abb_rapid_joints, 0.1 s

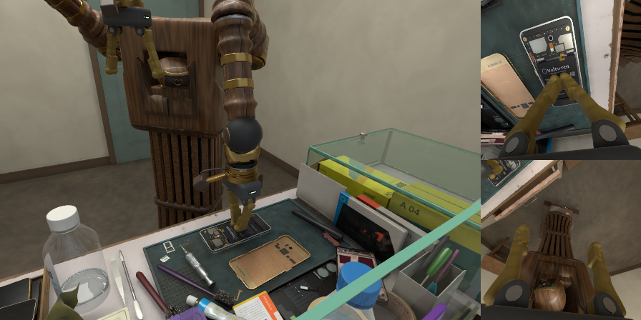R joints 123 7 85 96 122 87 -94, 363 46 324, 0 0 -100, 0 -100 0, 100. L joints 122 2 -12 104 30 -20 -82, 442 317 25, 0 0 -100, -72 -70 0, 0. Torso joints 360. Camera 896 417 397, -88 -20 -42, -24 97 4
T_ROB_R: MoveAbsJ [123.0,7.1,84.7,95.5,121.6,86.5,-94.2], vmax, fine, tool0;
T_ROB_R: g_MoveTo 100.0;
T_ROB_L: MoveAbsJ [121.5,1.6,-12.3,103.7,29.8,-19.5,-81.7], vmax, fine, tool0;
T_ROB_L: g_MoveTo 0.0;
Set_torso [359.9];

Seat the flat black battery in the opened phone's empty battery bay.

T_ROB_R: MoveAbsJ [122.9,7.1,84.6,95.4,121.5,86.5,-94.3], vmax, fine, tool0;
T_ROB_L: MoveAbsJ [121.2,-2.4,-12.0,101.3,31.2,-22.5,-79.0], vmax, fine, tool0;
T_ROB_L: g_MoveTo 0.1;
